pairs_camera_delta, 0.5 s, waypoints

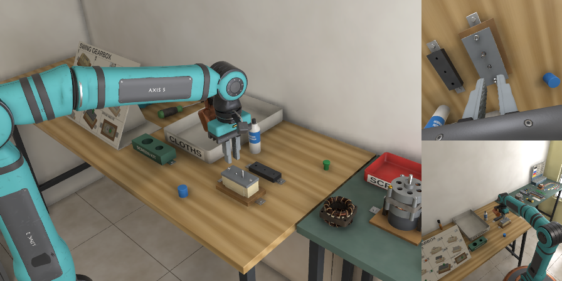R 58 44 1179, 9 85 52, -82 36 -45, 17. Camera 762, -9 -85 -52

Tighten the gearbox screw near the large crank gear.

position x=-8 y=+15 z=+22 rotation rx=-5.6 ry=-53.3 rz=-32.5
